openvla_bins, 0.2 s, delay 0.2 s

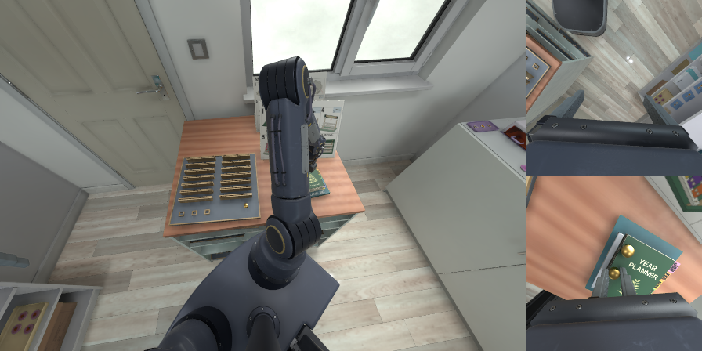R 181 -1 827, -1 56 83, 69 -60 41, 20. L -608 240 386, 0 56 83, -69 60 -40, 110. Base. Head -46 56. Camera 755, 0 -56 -83

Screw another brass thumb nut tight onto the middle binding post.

129 128 128 128 175 197 36 128 128 128 128 128 128 255 128 128 128 128 128
